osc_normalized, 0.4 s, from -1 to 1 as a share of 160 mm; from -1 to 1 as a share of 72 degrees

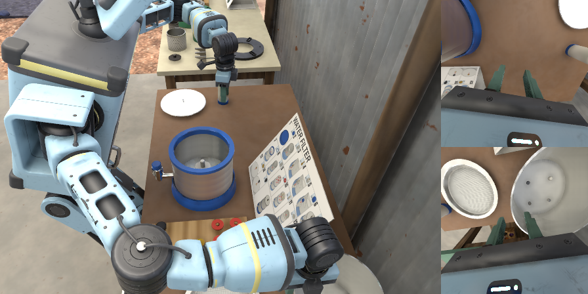R 544 -494 205, 0 0 -100, 100 7 0, 40. L 424 247 221, 0 0 -100, 25 97 0, 39. Base. Camera 355 -800 962, 3 72 -69, 100 -6 -1

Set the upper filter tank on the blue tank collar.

[-0.031, 0.005, -0.190, 0.007, -0.001, 0.000, 0.26, 0.000, 0.000, 0.000, 0.000, 0.000, 0.000, 0.28, 0.000, 0.000, 0.000]
